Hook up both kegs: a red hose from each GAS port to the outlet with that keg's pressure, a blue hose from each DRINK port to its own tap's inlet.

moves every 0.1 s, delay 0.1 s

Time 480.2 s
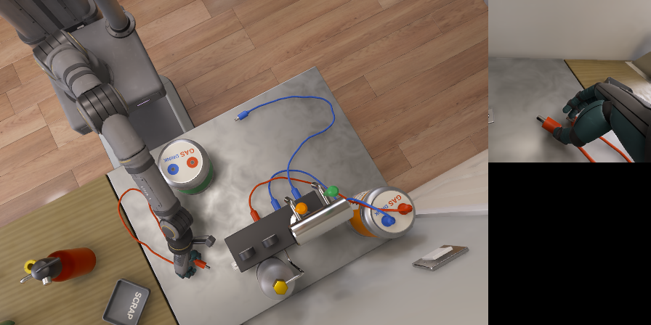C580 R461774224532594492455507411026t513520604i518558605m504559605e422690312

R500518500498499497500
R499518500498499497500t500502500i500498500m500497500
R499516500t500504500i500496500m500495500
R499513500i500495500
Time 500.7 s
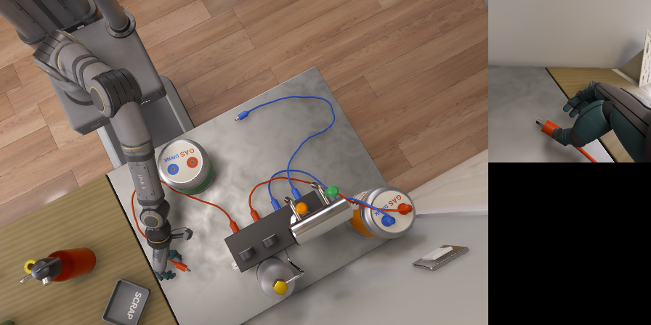C580 R447775222534590474454492412030t513518604i518561605m503561605e429689320

hold
hold
hold
R500506500
R500512500499500499500
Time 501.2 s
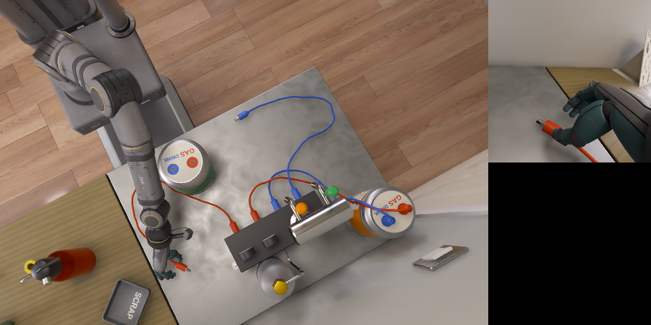C580 R447775222534591474454492412030t513518604i518561605m503561605e429689320

R500517500
R499517500t500502500i500497500m500497500
R499515500t500505500i500495500m500495500
R499513500i500495500
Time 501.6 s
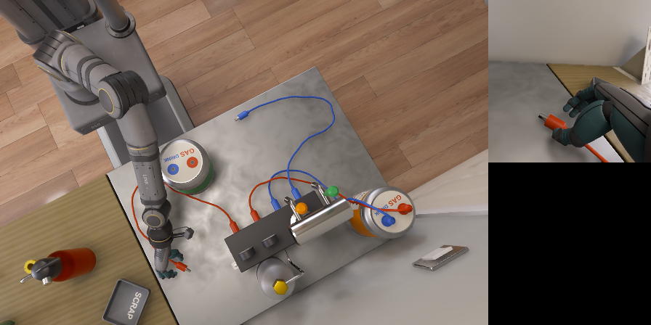C580 R447779222534590473454492412030t513518604i518561605m503561605e432694321

R499509500t500504500i500494500m500495500
R500505500t500504500i500494500m500495500
Ri500494500m500495500
Rt499499500i500499500m500495500
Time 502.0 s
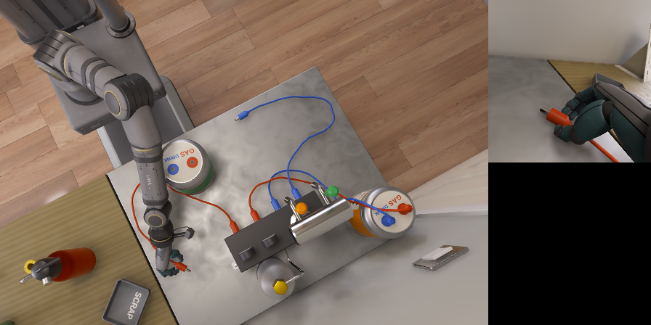C580 R447783222534590473454491412018t513523604i518554606m503555605e434697321

R500502500m500495500
Rm500495500
Rm500495500
Rm500495500
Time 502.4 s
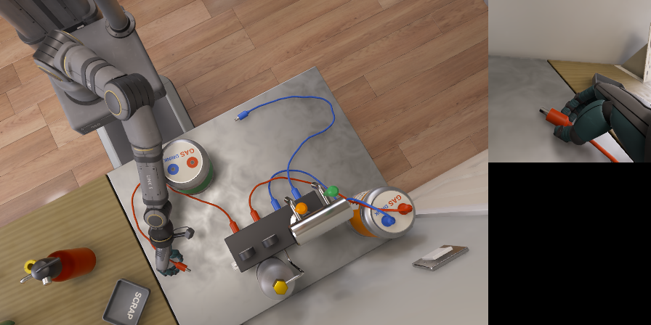C580 R447783222534590473454491412017t513522605i518553606m503551605e434697321

Rm500495500
Rt500505499i499496499m500499500
Rt501513497i499492497m500498498
Rt502519495i499488496m500497498
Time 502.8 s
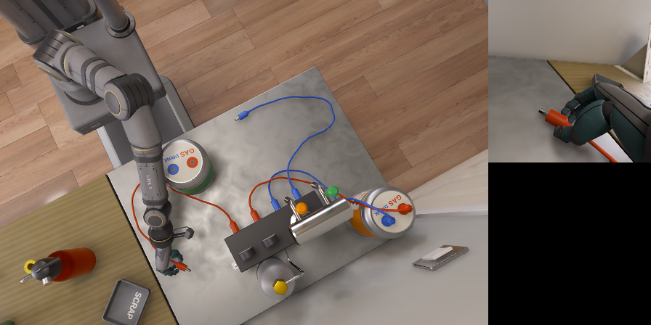C580 R447783222534590473454491412016t513521605i518553606m503547605e434697321

Rt502518494m501495497
hold
R500494500t501516495i499488496
R500481501
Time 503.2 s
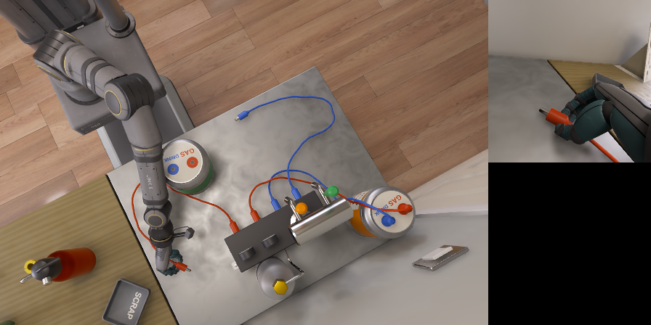C580 R447783222534590473454491412012t513525604i518552605m504548604e434697321

R498465504501499505500t501513496i500489496m500495498
R493453511502497511500t501511497i500491497m500496499
R490448517503495518500
R487448522504493522500i499492497e468451513
